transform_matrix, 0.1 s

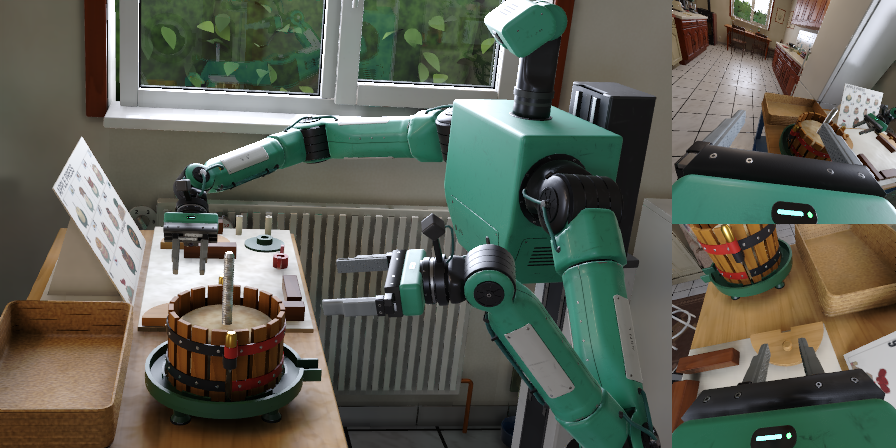R 673 -188 103, 13 77 -62, 99 -17 -1, 42. L 539 416 313, 88 -42 -20, -40 -91 13, 110. Base. Camera 889 1539 801, -27 -91 -32, -96 26 7
right matrix: 0.109 0.986 0.126 0.673 0.610 -0.167 0.775 -0.188 0.785 -0.008 -0.620 0.103; gripper: 0.042
left matrix: 0.233 -0.405 0.884 0.539 0.031 -0.906 -0.423 0.416 0.972 0.126 -0.198 0.313; gripper: 0.110
base: 0.000 0.000 0.000

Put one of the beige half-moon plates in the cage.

right matrix: 0.102 0.986 0.132 0.674 0.605 -0.167 0.779 -0.184 0.790 0.001 -0.614 0.096
